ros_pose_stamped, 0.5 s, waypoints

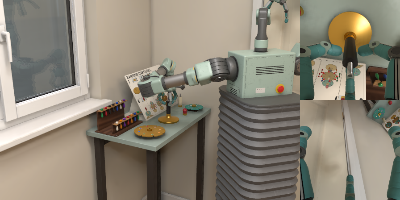R 206 -160 616, 42 0 -91, 65 70 30, 142, tips 0 -82 147, 71 41 147, -71 41 147. L 425 348 98, 0 0 -100, -100 9 0, 33, tips 0 24 132, 21 -12 133, -21 -12 133. Base. Camera -1546 959 729, 93 -23 -28, -25 -97 -2
right_pose: {position: {x: 0.2061, y: -0.1597, z: 0.6158}, orientation: {x: 0.380, y: 0.900, z: 0.082, w: 0.198}}
right_gripper: {position: 0.1421}
right_thumb: {thumb_x: 0.0000, thumb_y: -0.0818, thumb_z: 0.1467}
right_index: {index_x: 0.0707, index_y: 0.0408, index_z: 0.1467}
right_middle: {middle_x: -0.0707, middle_y: 0.0408, middle_z: 0.1467}
left_pose: {position: {x: 0.4249, y: 0.3481, z: 0.0981}, orientation: {x: 0.675, y: -0.738, z: 0.000, w: 0.002}}
left_gripper: {position: 0.0326}
left_thumb: {thumb_x: 0.0000, thumb_y: 0.0242, thumb_z: 0.1325}
left_index: {index_x: 0.0213, index_y: -0.0120, index_z: 0.1325}
left_middle: {middle_x: -0.0211, middle_y: -0.0118, middle_z: 0.1325}
base: {forward: 0.0000, left: 0.0000, turn_left: 0.000}

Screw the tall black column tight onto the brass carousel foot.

right_pose: {position: {x: 0.2060, y: -0.1599, z: 0.6156}, orientation: {x: 0.380, y: 0.900, z: 0.083, w: 0.198}}
left_pose: {position: {x: 0.4253, y: 0.3480, z: 0.0979}, orientation: {x: 0.726, y: -0.688, z: -0.002, w: 0.000}}
left_gripper: {position: 0.0323}
left_thumb: {thumb_x: 0.0000, thumb_y: 0.0239, thumb_z: 0.1316}
left_index: {index_x: 0.0206, index_y: -0.0122, index_z: 0.1324}
left_middle: {middle_x: -0.0205, middle_y: -0.0119, middle_z: 0.1324}
